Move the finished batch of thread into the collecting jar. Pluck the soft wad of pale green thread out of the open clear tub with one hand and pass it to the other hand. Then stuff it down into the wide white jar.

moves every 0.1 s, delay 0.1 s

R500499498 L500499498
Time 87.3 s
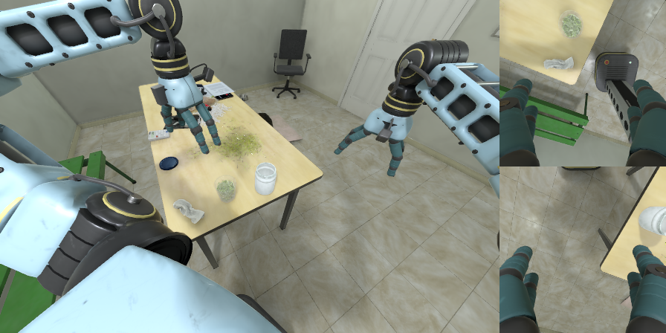C546 R577579335500600500421500561112t519434631i519566631m481566631r481434631e576541260 L464562336500600500579500439112t519566631i519434631m481434631r481566631e401522296

R499500498501499500500 L500500499499498499500
R498501498 L499501501496495499500
R496502498502497500500 L498505504493490497500
R493503498503495500500 L497510507490485496500
R490504498504494499500 L495518510488482495500
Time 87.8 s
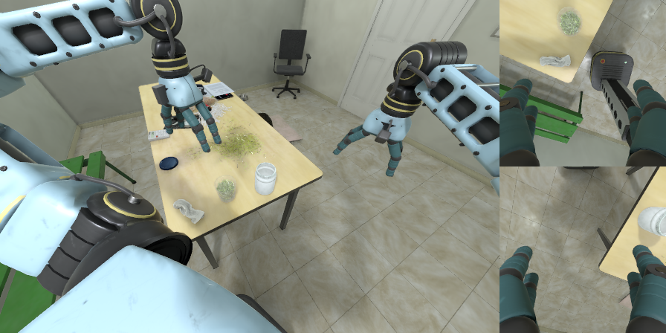C546 R575580335500600502419499558112t519434631i519566631m481566631r481434631e578542259 L463564338504600491586492449112t519566631i519434631m481434631r481566631e401523297

R488505498505494499500 L494526513487480495500
R486506499505494499500 L494531514486480495500
R486506499505494500500 L493534514486480495500
R486506499505494500500 L493536514487480495500
R486506499504494500500 L493536514487480496500
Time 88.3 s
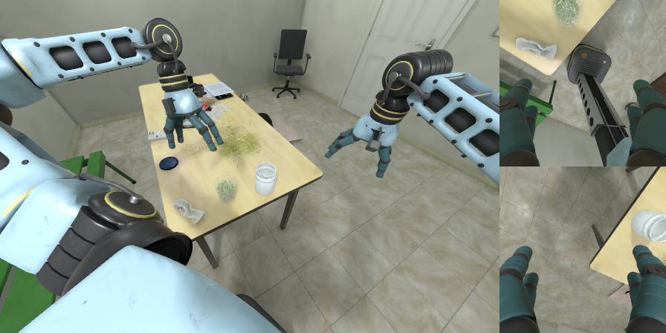C546 R569583336501600510414496550112t519434631i519566631m481566631r481434631e583544257 L461578345517595473595477480112t519566631i519434631m481434631r481566631e400527301

R486506499504494500500 L493536514487480496500
R486506499504494500500 L493536514487480495500
R486506499505494500500 L493536514487480495500
R486506498505494500500 L494536514487480495500
R486506498505494500500 L493536514487480496500
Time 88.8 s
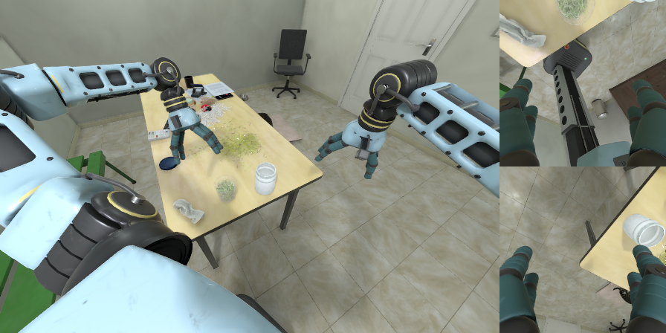C546 R564586336501599516410494543112t519434631i519566631m481566631r481434631e586546255 L459592350532587463595470511112t519566631i519434631m481434631r481566631e401533306

R486506498504494500500 L494536514487480495500
R486506499504493499500 L493536514487480495500
R486506499504493499500 L493537514487480495500
R486506499505494499500 L493537513487480495500
R486506499505494500500 L493537513487480496500
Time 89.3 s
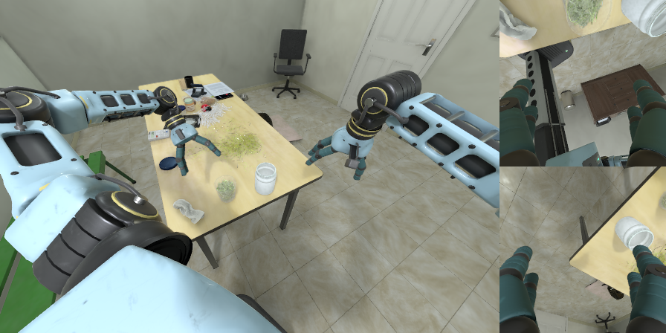C546 R557589336500597523406492533112t519434631i519566631m481566631r481434631e587548254 L456610358552574458582469547112t519566631i519434631m481434631r481566631e402542312

R486506499505494500500 L494536513487480496500
R486506499504494500500 L493536513487480496500
R486506499504494500500 L493536513487480495500
R486506499504494500500 L493537513487480495500
R486506500505494499500 L493537513487480495500
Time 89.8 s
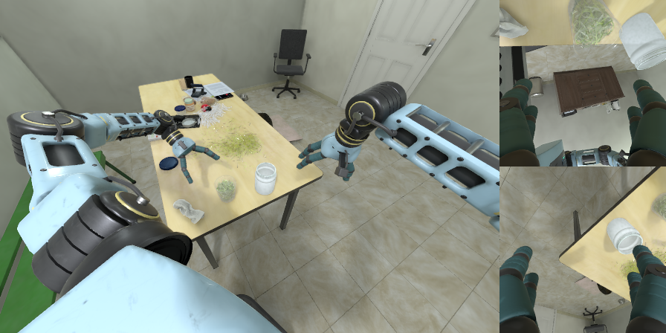C546 R551591337498596528404491525112t519434631i519566631m481566631r481434631e588550254 L453623363568563461565475572112t519566631i519434631m481434631r481566631e404555317

R486507499505494499500 L494536512487480495500
R486507499505493500500 L495536510487480495500
R487506499504493500500 L496536508486480495500
R487505499504494500500 L497535505486480495500
R488505499504494499500 L498532502486480496500
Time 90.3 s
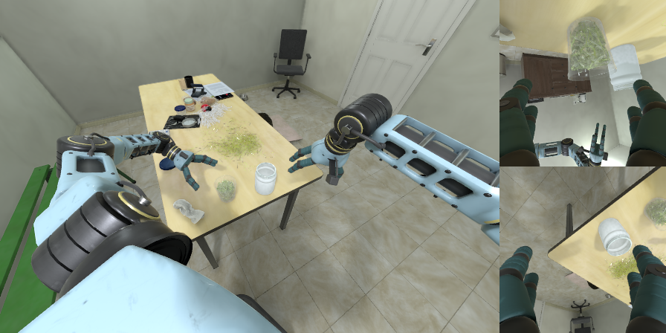C546 R546594337496594534402491515112t519434631i519566631m481566631r481434631e589552254 L452639368582549472539488591112t519566631i519434631m481434631r481566631e409570319

R490504499504495499500 L499525500488482496500
R493503499504495500500 L499518499491485497500
L500510498494490498500
hold
hold
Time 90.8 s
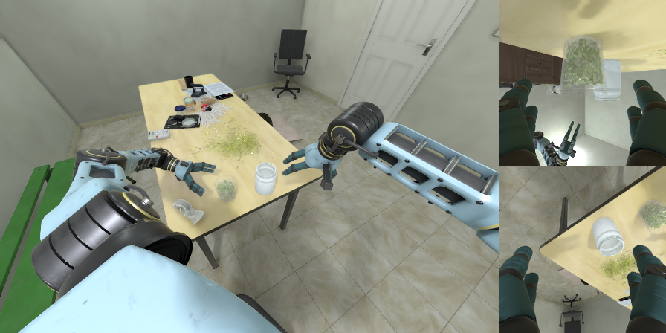C546 R543595338495592538401491509112t519434631i519566631m481566631r481434631e589553254 L452647369589542482520500598112t519566631i519434631m481434631r481566631e410577318

hold
hold
hold
hold
R500499497 L500497497
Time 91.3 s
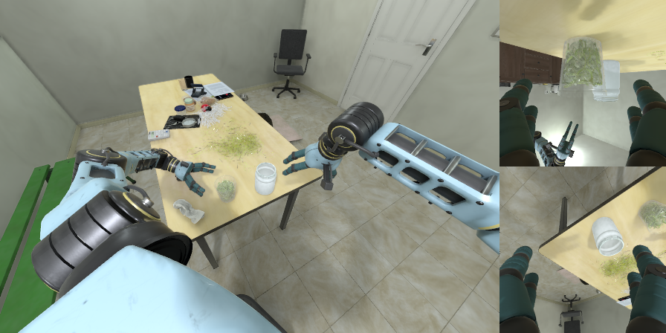C546 R543595338494592538401490509112t519434631i519566631m481566631r481434631e589553254 L451647369589542483519500598112t519566631i519434631m481434631r481566631e410576318

L500497496
R501499497
hold
hold
R500499498 L501499499
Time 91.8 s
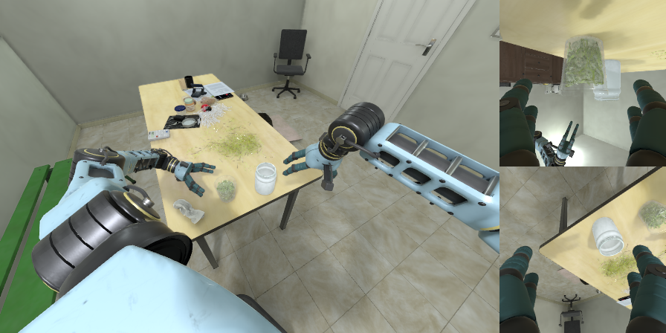C546 R543595337495592538401490509112t519434631i519566631m481566631r481434631e590553253 L451646369589543483519500598112t519566631i519434631m481434631r481566631e410576318

hold
L502499498
L505501497
L510503496
L518507495
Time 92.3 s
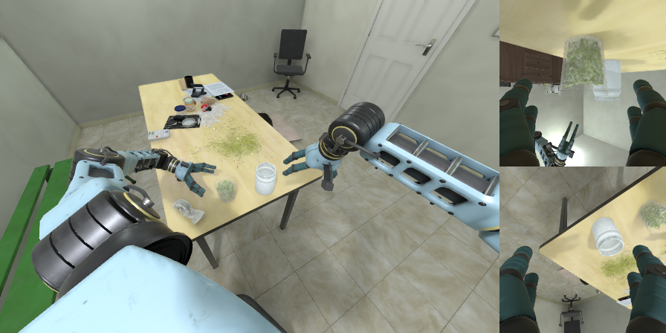C546 R543595337495592538401490509112t519434631i519566631m481566631r481434631e590553253 L453647368589543483519500598112t519566631i519434631m481434631r481566631e410576318

L526510494t500495500i500505500m500505500r500495500
L533513493500499500500
L536514492t500495500i500505500m500505500r500495500
L535513492t500499500i500501500m500501500r500499500
L529511493t500496501i500506502m500506502r500493502
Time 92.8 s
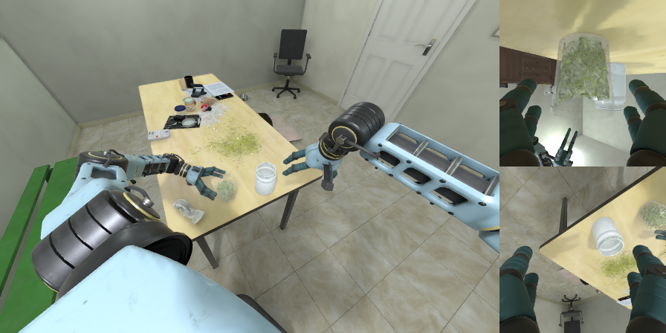C546 R543595337495592538401490509112t519434631i519566631m481566631r481434631e590553253 L466653366589542483519500598105t519560631i519439631m481439631r481561631e411578318

L521508495t500498500i500502500m500502500r500498500
L512505496t500497501i500505501m500505501r500495501
Lt500494501i500509501m500509501r500491501
Lt500499500i500500499m500500499r500499500
Lt500497500i500504501m500504501r500496501
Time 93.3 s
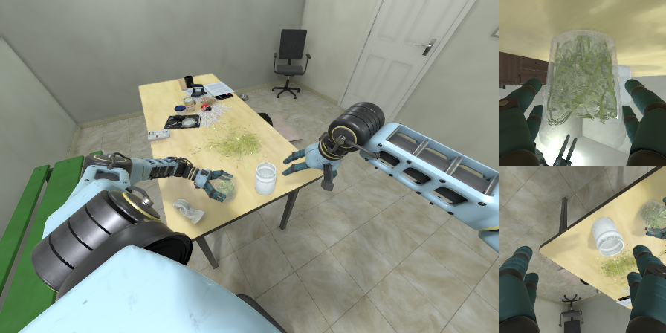C546 R543595337495592538401490509112t519434631i519566631m481566631r481434631e589553253 L471655365589542483519500598092t519555632i519447633m481446632r481554632e412580318

Lt500496500i500506501m500507501r500493501
Lt500493501i500510502m500511502r500489502
Li500509501r500490501
Lt500495500i500508500m500511501r500489501
hold
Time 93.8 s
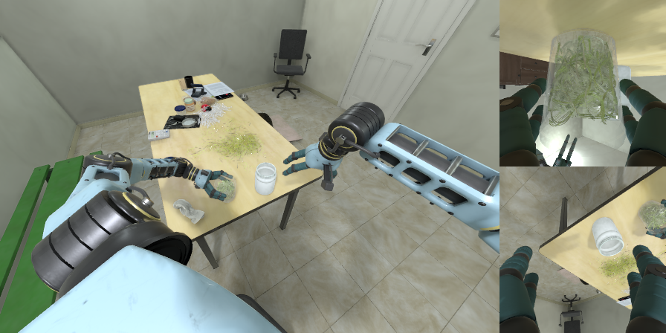C546 R543595337495592538401490509112t519434631i519566631m481566631r481434631e590553253 L471655365589542483519500598079t519548633i519453633m481449633r481552633e412580318

hold
L501499499t500498500r500489501
L501499499500500499500e501510495
Le499515490
L500499498e498519487
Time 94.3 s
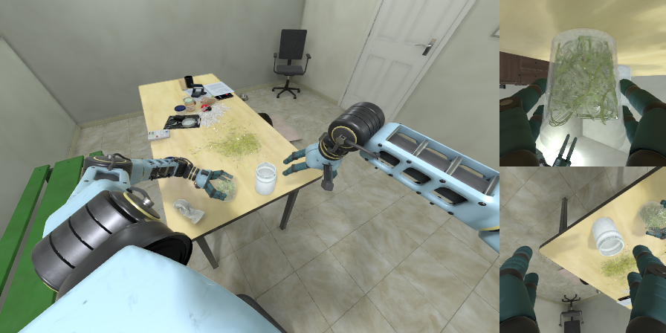C546 R543595337494592538401490509112t519434631i519566631m481566631r481434631e590553253 L472655365589542483519500598078t519548632i519453633m481449633r481552633e412582317

Le499520486
Le501521485
Le503523484
Le505525484
Le508527484
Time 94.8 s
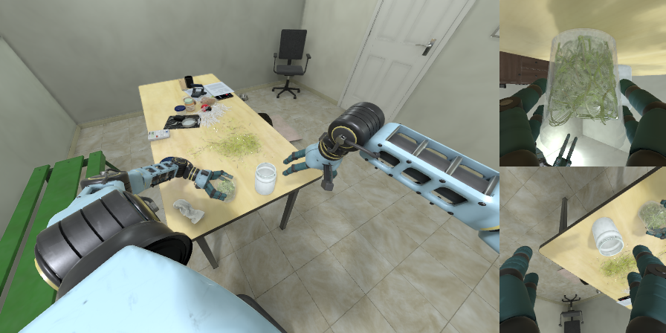C546 R543595337494592538401490509112t519434631i519566631m481566631r481434631e590553254 L472655365589542483519500598078t519548632i519453633m481449633r481552633e412591310

Le512528484
Le515528485
Le518527486
Rt500506500i500494500m500494500r500506500 L500498499e520525488
R499500499501499499500t500512500i500488500m500488500r500512500 L500495499e514517492
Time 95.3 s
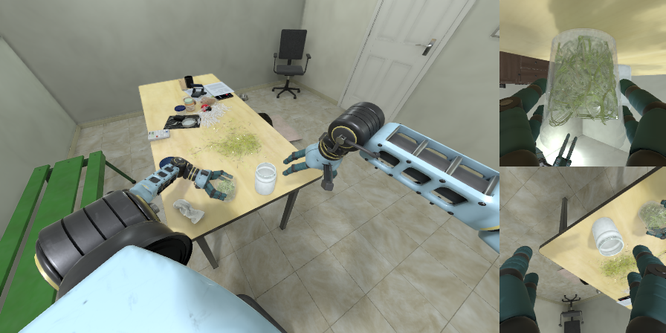C546 R543595337495592538401490509109t519438631i519563631m481563631r481437631e589553254 L471655365589542483519500598078t519548632i519453633m481449633r481552633e417602303

R496501499502497499500t500512500 L500490499e505508494
R492502499503496499500t500511500i500489500m500489500r500511500 L501481499504499501500e493500491
R488504499504494500500t500511500i500489500m500489500r500511500 L501472499507498501500e485497485
R485505499505493500500t500511500i500489500m500489500r500511500 L503465499513497501500
R482506499506493500500t500511500i500489500m500489500r500511500 L506463499518495501500
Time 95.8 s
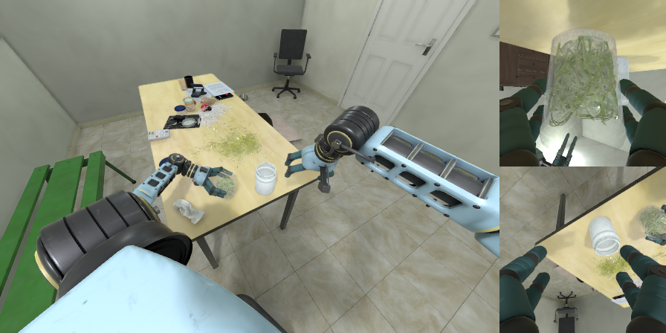C546 R539597338493591541400491502077t519455631i519547632m481547632r481453632e589554254 L472647365589544488517493598078t519548632i519453633m481449633r481552633e415604298

R481507500506493499500t500511500i500490500m500490500r500510500 L509466500522494502500
R480507500505493499500t500511500i500489500m500489500r500511500 L510471501523494502500
R480507500505493499500t500510500i500489500m500489500r500511500 L511476503523494502500
R480507500505493500500t500505500i500491500m500491500r500509500 L511479503523494501500
R480507500506493500500t500503499 L512480503523494501500
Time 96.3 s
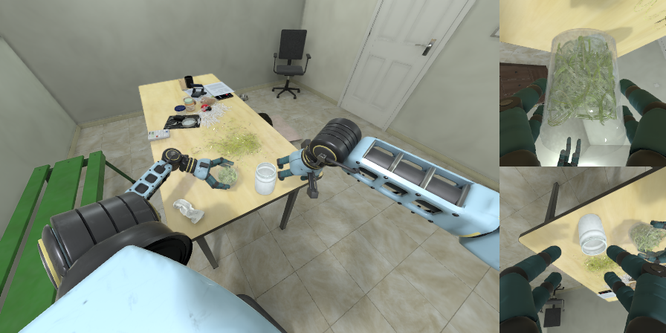C546 R531600339489587547401493491047t519470632i519532632m481532632r481468632e587556255 L476635367587547511509462592078t519548632i519453633m481449633r481552633e410604287

R480507500505493500500t500503499i500496499m500496499r500504499 L512480503523494501500
R480507500505493499500t500501500 L512480503523494502500
R480507500505493499500i500499500m500499500r500501500 L511480503523494502500
R480507500506493499500 L512480503523494502500
R480507500506493499500 L512480503523493501500
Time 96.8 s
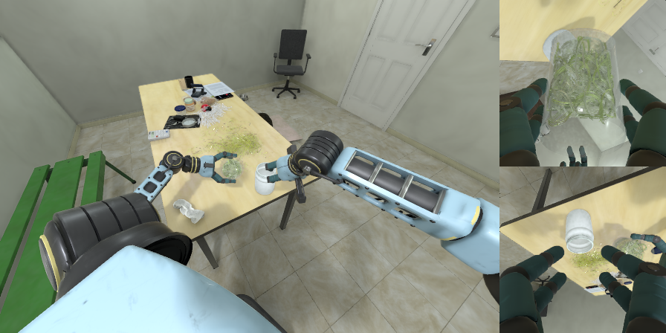C546 R522603340485584552402495481042t519471631i519529631m481529631r481471631e585558257 L481627370584542534503434575078t519548632i519453633m481449633r481552633e410607278

R480507500505493500500 L512480503523493501500e512511482
R481507501505493500500 L512480503523494502500
R480507502505493500500 L512481503523494502500
R480507503506493499500 L512481503523494502500
R479508508506493499500 L512481503523494502500
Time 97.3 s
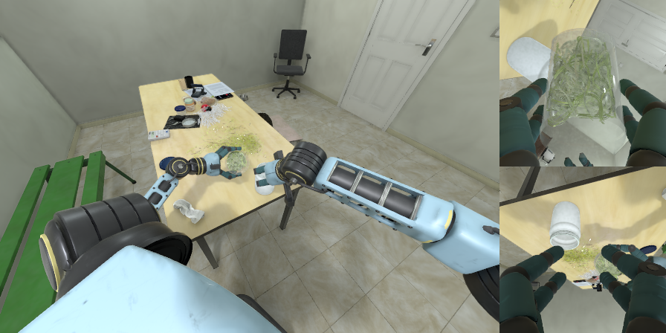C546 R513606341480580557405498470042t519471631i519529631m481529631r481471631e581561259 L486619372579530554500413549078t519548632i519453633m481449633r481552633e415611271

R480509513505493499500 L512481503523493502500
R481509519504495500500 L512481503523493502500
R483509524503496500500 L512481504523494501500
R486507525 L511483503523494502500
R489506523 L509485503522494502500
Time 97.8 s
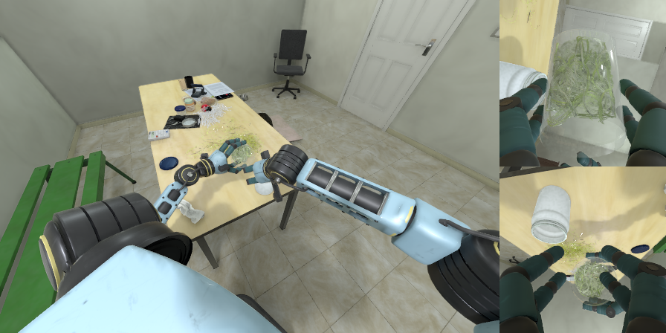C546 R505611351476577559407500463042t519471631i519529631m481529631r481471631e572564263 L491610375572509569500401513078t519548632i519453633m481449633r481552633e421615267

R492504517 L507488501519495501500
R495502511501500500500 L505492500515496501500
L503495499
L502498499
hold
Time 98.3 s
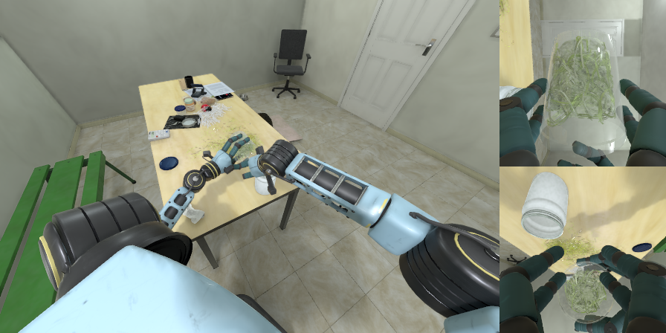C546 R503612355476577560407500463042t519471631i519529631m481529631r481471631e566565264 L492607376568499573501400497078t519548632i519453633m481449633r481552633e424616266

L501499499501500500500
hold
L500499498
hold
hold
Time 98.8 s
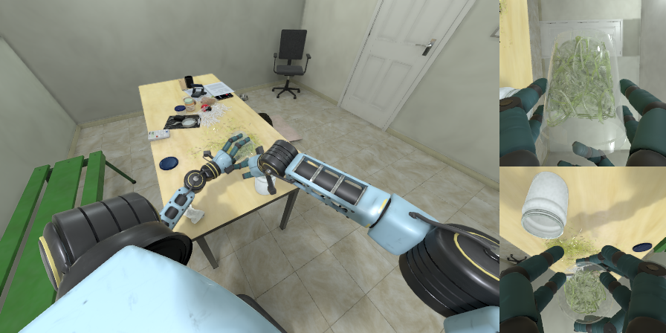C546 R503612355476577560407500463042t519471631i519529631m481529631r481471631e566565264 L492607376568498573501400497078t519548632i519453633m481449633r481552633e424616265

hold
L501497498504500501500
L502495496508500503500
L503492494514500506500
L505490492519500508500
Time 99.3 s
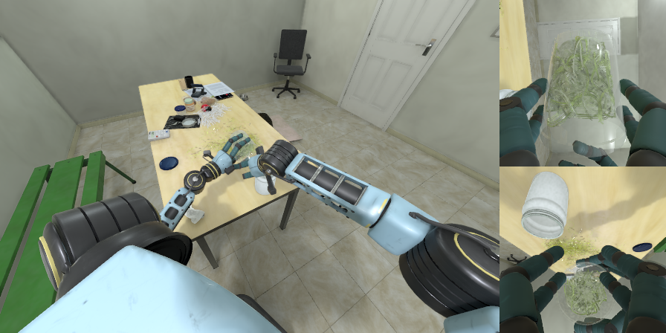C546 R503612355476577560407500463042t519471631i519529631m481529631r481471631e566565264 L493606375569494572505401486078t519548632i519453633m481449633r481552633e425617265

L505488491522500509500
R501499499 L506488491523500509500
L505488491522500508500
L505489492520500508500
L503491494515500506500
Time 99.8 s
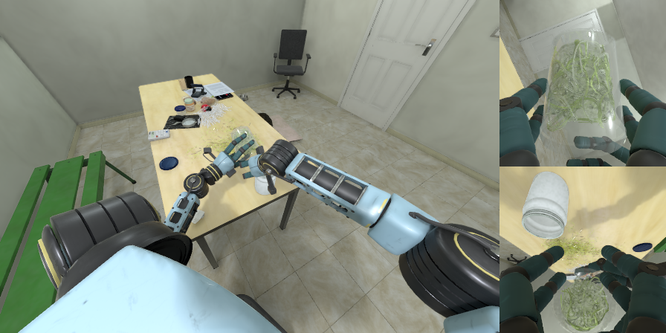C546 R503612355476577560407500463042t519471631i519529631m481529631r481471631e566565264 L495601371570481568517411457078t519548632i519453633m481449633r481552633e437621260

hold
L500499498501500500500
L500502499494500497500
L500506501487500495500
L499508502482500493500
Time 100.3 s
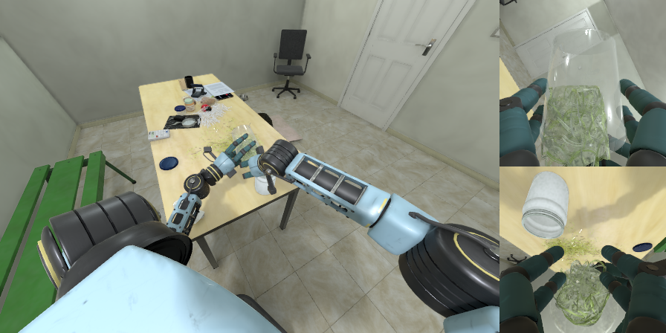C546 R503612355476577560407500463042t519471631i519529631m481529631r481471631e566565264 L495601371570481569517410459078t519548632i519453633m481449633r481552633e437621260

L498510503479500491500
L498511503478500491500e468489511
L498511503477500491500e468488514
Rt500494500i500505500m500505500r500495500 L498511503478500491500e473489514
Rt500483500i500517500m500517500r500483500 L498509502481500492500e484493510
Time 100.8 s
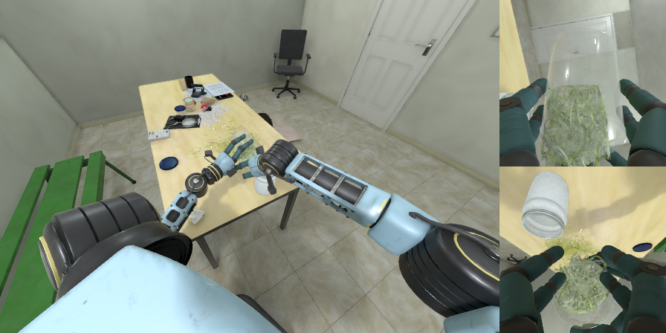C546 R503612355476577560407500463044t519470631i519530631m481530631r481470631e566565264 L494607374569495573504401489078t519548632i519453633m481449633r481552633e424616264

Rt500481500i500519500m500519500r500481500 L499507502485500494500
L499504500490500497500
Ri500508499m500508499r500492499
hold
L500499499
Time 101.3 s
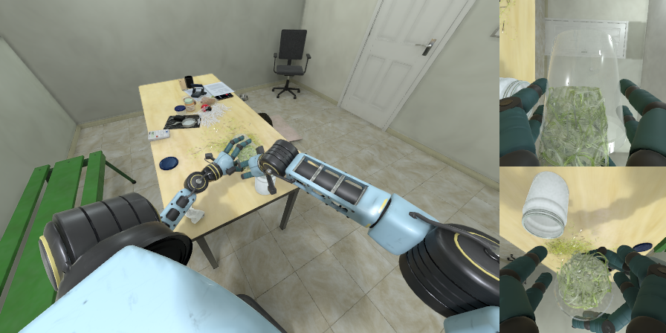C546 R503612355476577560407500463081t519451631i519548631m481548631r481452631e566565264 L494609374569502573499400504078t519548632i519453633m481449633r481552633e423616265

hold
hold
hold
R499499501
R498499504
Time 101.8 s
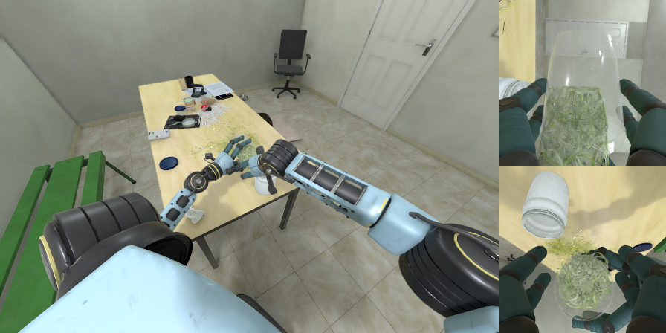C546 R503612355476577560407500463082t519451631i519549631m481549631r481451631e566565264 L494609374569502573499400504078t519548632i519453633m481449633r481552633e423616265

R495500509500500501500
R494500512
R494499512
R496499509
R498499505
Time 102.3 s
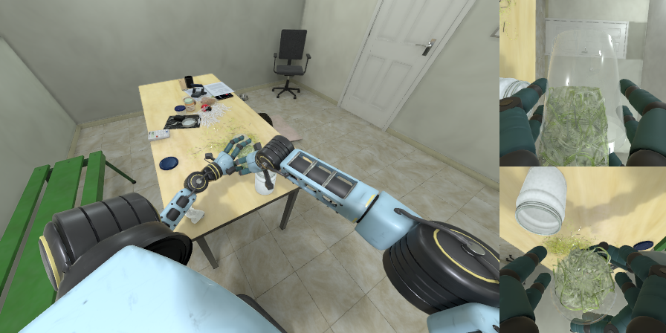C546 R501612360476577559407499463082t519451631i519549631m481549631r481451631e560565266 L494609374568502573499400504078t519548632i519453633m481449633r481552633e424616265

R499499501 Lm500508500
hold
Rt500505500i500494500m500494500r500506500
Rt500511500i500488500m500488500r500512500
Rt500511500i500488500m500488500r500512500 Li500506500
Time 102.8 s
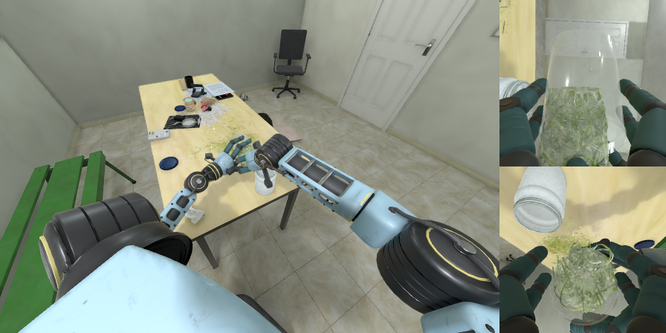C546 R501612361476577560407500463068t519458631i519542631m481542631r481458631e559565266 L494609374569502573499400504079t519548632i519453633m481449632r481551633e423616265

Rt500511500i500488500m500488500r500512500
Rt500511500i500488500m500488500r500512500
Rt500511500i500489500m500488500r500512500
Rt500505500i500495500m500488500r500512500
Rm500499500r500501500
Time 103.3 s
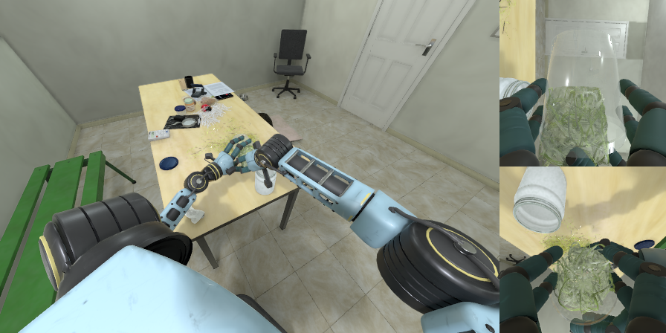C546 R501612361476577560407500463041t519472631i519529631m481535632r481465632e559565266 L494609374569502573499400504079t519548632i519453633m481449632r481551633e423616265

Rt500504499i500494499m500493499r500507499
Rt500502499i500497500m500500499r500500499 Lr500490501
Rt500504499i500495499m500493499r500507499
Rt500506499i500492498m500487498r500512498
Rt500508498i500488497m500483497r500517497 Li500506501
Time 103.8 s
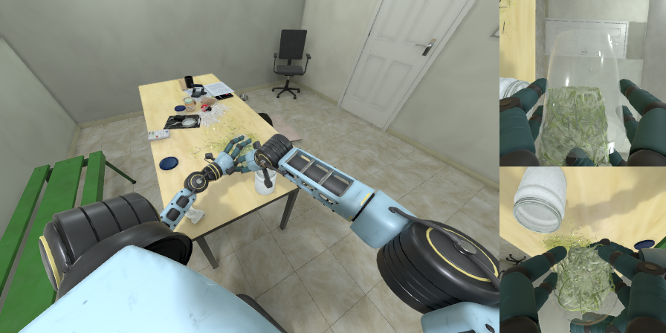C546 R501612361476577560407500463028t519478630i519522630m481534631r481466631e559565266 L494609374569502573499400504078t519548632i519453633m481449632r481551633e423616265

Rt500499501i500501501m500499500r500501500
Rt500501500i500498500m500494499r500506499
R502498494t500494501i500508502m500492500r500508500 L500499501m500509501
R504498488t500496501m500489500r500511500 L499499504
R509497478m500488500r500512500 L497499509
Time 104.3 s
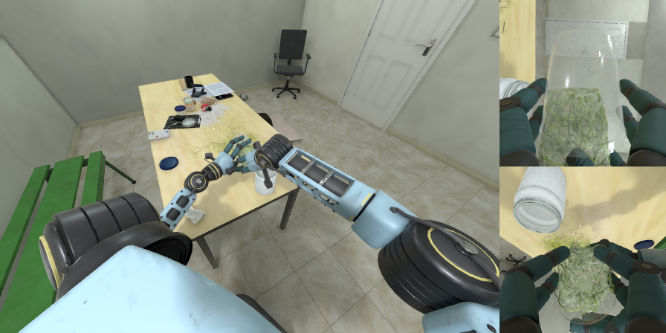C546 R501611360476577560407500463031t519476631i519523631m481533631r481467631e561565265 L494609375569502573499400504079t519548632i519453633m481449632r481551633e424616266

R512496470m500488499r500513499 L495499512
R513492467m500487498r500513498e535493491 L495501512499500500500
R512487469m500487498r500514498 L496502509498501499500
R508481477m500486498r500514498 L497507505492502499500
R504477486m500486497r500514497 L497511501486504499500
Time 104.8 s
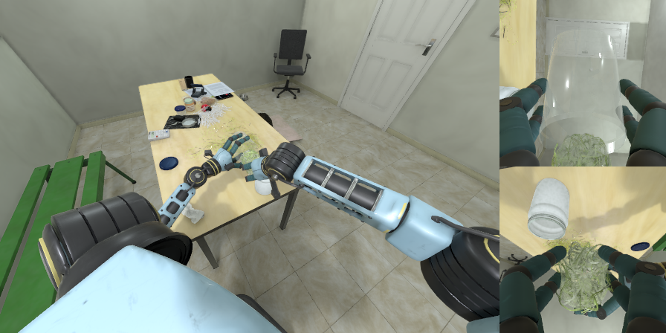C546 R506607347476576560407500463035t519474631i519525631m481530632r481471632e574562262 L492610380570505571498400509079t519548632i519453633m481449632r481551633e422616271

R502478494m500485497r500514497 L495517498480505499500
R500484497501499501500r500514497 L493521496477506498500
R499494498503496502500m500485497 L491524493476507498500
R498502498506493503500m500485496r500514496 L489524491476507498500
R497509498508491503500r500514496 L487524490476507498500
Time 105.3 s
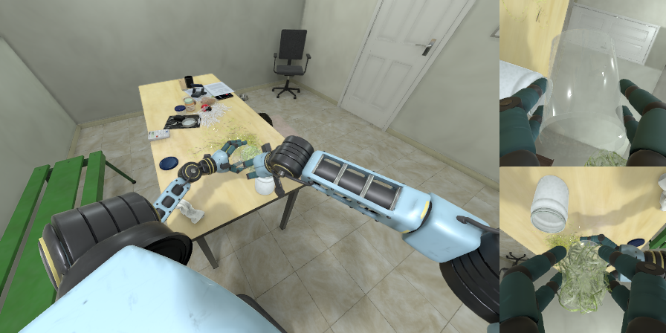C546 R506603347471573562409499458035t519474631i519525631m481527632r481473632e577561261 L489621378577525559497409542079t519548632i519453633m481449632r481551633e418613274

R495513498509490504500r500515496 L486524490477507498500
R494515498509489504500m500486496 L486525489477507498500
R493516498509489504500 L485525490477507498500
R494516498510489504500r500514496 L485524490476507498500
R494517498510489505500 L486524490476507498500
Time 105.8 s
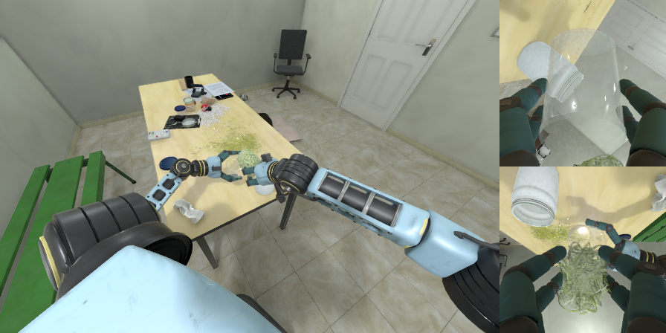C546 R503609347459564565416501446035t519474631i519525631m481526631r481473631e581568258 L483631374582538542500426568079t519548632i519453633m481449632r481551633e413609278

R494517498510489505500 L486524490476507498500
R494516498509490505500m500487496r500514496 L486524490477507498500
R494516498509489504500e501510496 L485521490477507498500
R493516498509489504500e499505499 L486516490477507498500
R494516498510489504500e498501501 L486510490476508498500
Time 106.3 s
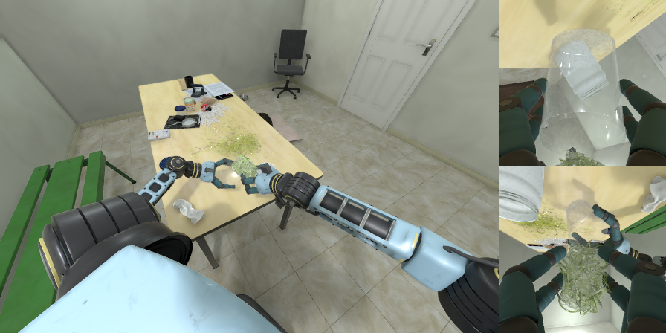C546 R499616347443551565427504432035t519474631i519525631m481525631r481474631e582574256 L477641369587546516507457590073t519547632i519457634m481455633r481545633e411606285

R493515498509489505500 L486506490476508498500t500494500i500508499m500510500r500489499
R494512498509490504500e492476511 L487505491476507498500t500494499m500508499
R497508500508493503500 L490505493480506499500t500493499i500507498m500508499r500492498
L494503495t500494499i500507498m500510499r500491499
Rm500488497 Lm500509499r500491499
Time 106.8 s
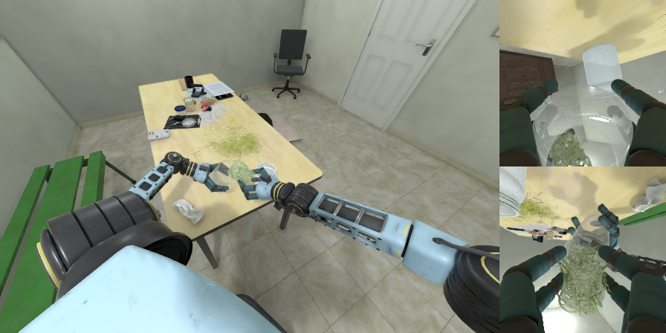C546 R497621347434541563434508425035t519474631i519525631m481525631r481474631e579567259 L473644366589545495514483598057t519539632i519466632m481460632r481539632e411602294

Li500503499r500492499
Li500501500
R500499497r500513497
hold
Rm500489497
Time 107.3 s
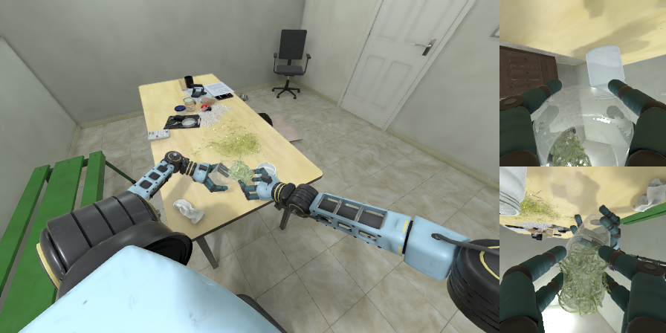C546 R498621347434541563435509425035t519474631i519525631m481525631r481474631e579566259 L472644366589545495514484598052t519537631i519468631m481461632r481539631e411602295

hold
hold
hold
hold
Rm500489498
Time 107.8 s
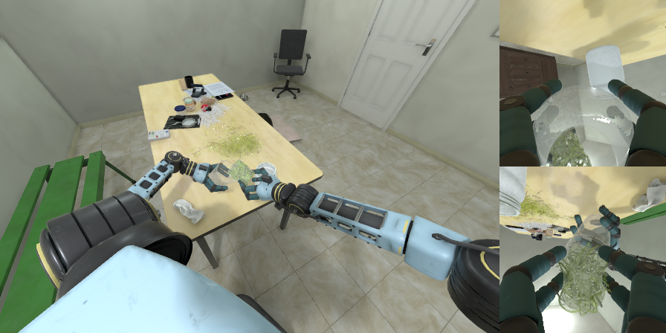C546 R498621347434541563435509425035t519474631i519525631m481526631r481474631e579566259 L473644366589545495514484598052t519537631i519468631m481461632r481539631e411602294

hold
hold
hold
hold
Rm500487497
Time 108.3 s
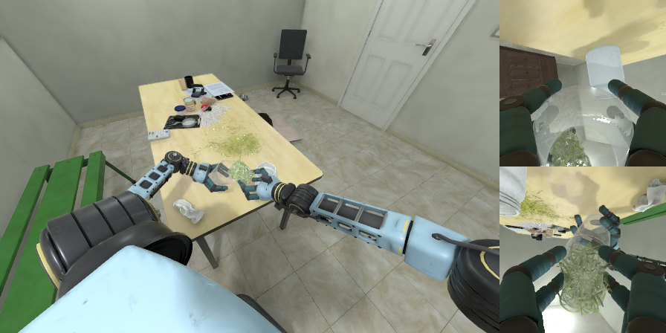C546 R498621347434541563435509425035t519474631i519525631m481527631r481475631e579566259 L473644366589545495514484598052t519537631i519468631m481461632r481539631e411602294

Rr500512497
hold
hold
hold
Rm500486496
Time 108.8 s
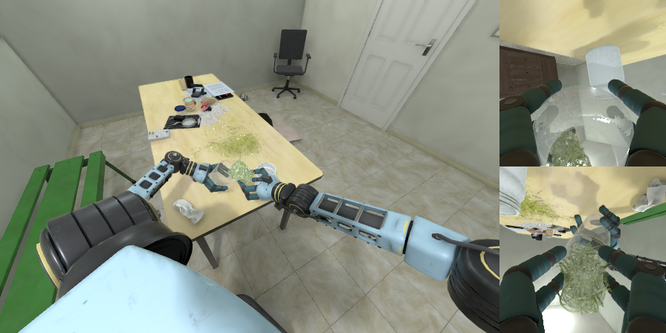C546 R498621347434541563435509425035t519474631i519525631m481527631r481474631e579566259 L473644366589545495514484598052t519537631i519468631m481461632r481539631e411602294

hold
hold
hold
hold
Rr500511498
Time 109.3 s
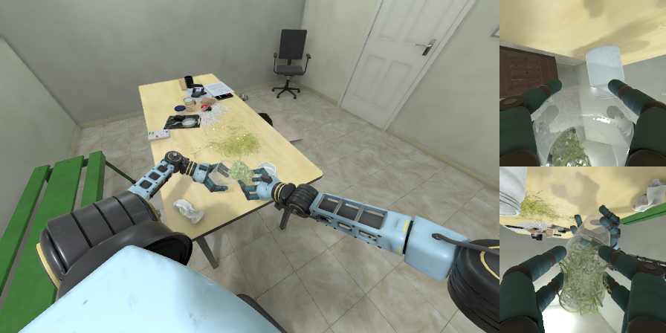C546 R498621347434541563435509425035t519474631i519525631m481526631r481474631e579566259 L473644366589545495514484598052t519537631i519468631m481461632r481539631e411602294

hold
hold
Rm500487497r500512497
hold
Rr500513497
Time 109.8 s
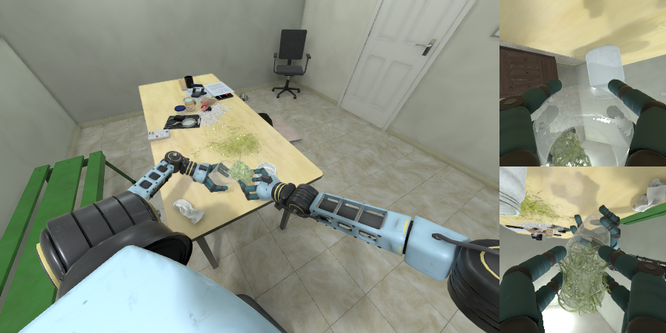C546 R498621347434541563435509425035t519474631i519525631m481526631r481473632e579566259 L473644366589545495514484598052t519537631i519468631m481461632r481539631e411602294

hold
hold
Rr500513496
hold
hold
